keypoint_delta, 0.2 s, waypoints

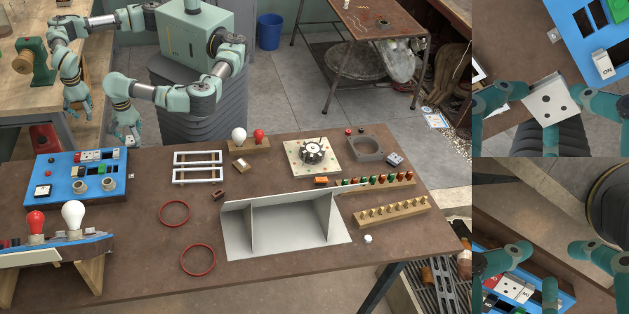R -587 957 1119, 0 100 -1, 97 0 26, 42, tips 0 -29 147, 25 14 146, -25 14 146. L -370 947 972, 3 100 0, -99 3 -14, 49, tips 0 30 146, 29 -16 147, -29 -16 147. Base. Camera 1903, 0 73 68, 100 -1 0

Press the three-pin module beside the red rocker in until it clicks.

R486475576498501499505500507t500500500i500500500m500500500 L421517510516499499487500495t500490497i485508494m516509494 B500500500
